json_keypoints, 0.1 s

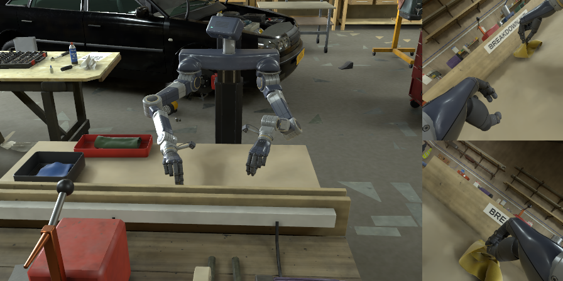R 820 -182 901, 62 18 -76, 73 21 65, 0, tips 14 40 125, 23 49 125, 4 51 126, -10 43 56, -22 42 51. L 700 109 888, 32 -13 -94, -87 34 -34, 30, tips 15 -24 124, 24 -69 125, 6 -69 125, -10 -40 66, -22 -39 60. Base. Camera 2216 21 1744, -90 -5 -43, -5 100 -1
{"right": {"points": [745.6, -203.1, 992.7, 812.7, -183.6, 894.7, 827.4, -179.5, 907.6], "thumb": [13.5, 40.0, 124.8], "index": [23.1, 48.9, 125.3], "middle": [4.1, 51.1, 125.7], "ring": [-10.4, 43.3, 55.7], "little": [-21.9, 42.1, 50.8]}, "left": {"points": [661.2, 124.7, 1000.8, 677.7, 117.8, 879.6, 721.3, 100.7, 896.7], "thumb": [14.7, -24.2, 123.9], "index": [24.0, -68.8, 124.8], "middle": [5.9, -69.2, 125.2], "ring": [-9.6, -40.0, 66.4], "little": [-21.6, -38.8, 59.8]}, "base": [0.0, 0.0, 0.000]}

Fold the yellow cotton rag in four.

{"right": {"points": [744.7, -202.7, 996.5, 811.1, -183.9, 897.8, 825.9, -179.7, 910.6], "thumb": [17.8, 68.0, 112.6], "index": [19.9, 35.1, 119.6], "middle": [5.1, 37.6, 117.9], "ring": [-10.7, 43.0, 55.6], "little": [-21.5, 42.0, 50.8]}, "left": {"points": [661.2, 124.6, 1000.9, 677.7, 117.8, 879.6, 721.2, 100.8, 896.7], "thumb": [14.8, -24.0, 123.9], "ring": [-9.6, -40.1, 66.4], "little": [-21.4, -38.7, 59.8]}, "base": [0.0, -0.1, 0.000]}
